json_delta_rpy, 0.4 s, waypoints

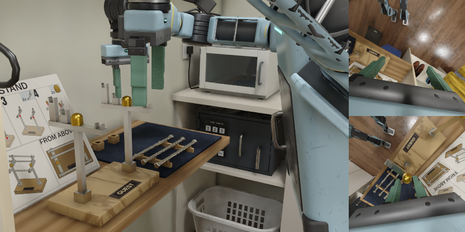R 465 -140 248, -3 2 -100, 82 57 -1, 33. L 322 206 334, 0 0 -100, 0 100 0, 110. Base. Camera 181 787 462, 16 -95 -28, -98 -17 2

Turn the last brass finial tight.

{"right": {"position": {"x": 0.8, "y": 0.3, "z": 13.4}, "rotation": {"roll": 0.8, "pitch": -1.0, "yaw": 40.8}}, "left": {"position": {"x": -0.1, "y": 0.2, "z": -0.3}}}
